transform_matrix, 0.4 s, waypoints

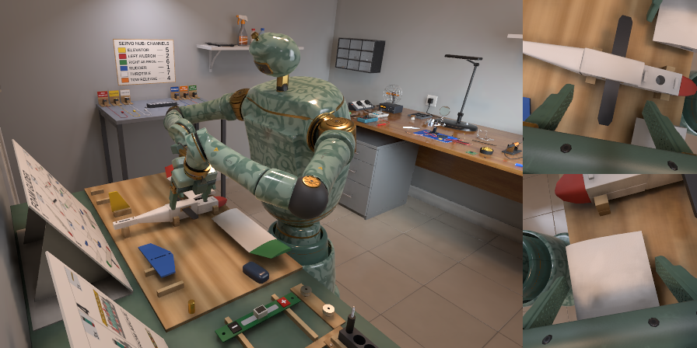R 388 -107 31, -1 50 -87, 100 1 0, 110. L 494 63 97, 0 -43 -91, -100 -2 1, 88. Base. Camera 860 898 569, -55 -74 -39, -82 58 4
right matrix: -0.007 1.000 -0.008 0.388 0.866 0.010 0.501 -0.107 0.501 -0.003 -0.866 0.031; gripper: 0.110
left matrix: 0.020 -1.000 -0.002 0.494 -0.905 -0.018 -0.425 0.063 0.425 0.010 -0.905 0.097; gripper: 0.088
base: 0.000 0.000 0.000

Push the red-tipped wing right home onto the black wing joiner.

right matrix: -0.007 1.000 -0.008 0.389 0.865 0.009 0.501 -0.107 0.501 -0.003 -0.865 0.031; gripper: 0.090
left matrix: 0.024 -1.000 0.001 0.495 -0.904 -0.022 -0.426 0.063 0.426 0.009 -0.905 0.097; gripper: 0.048
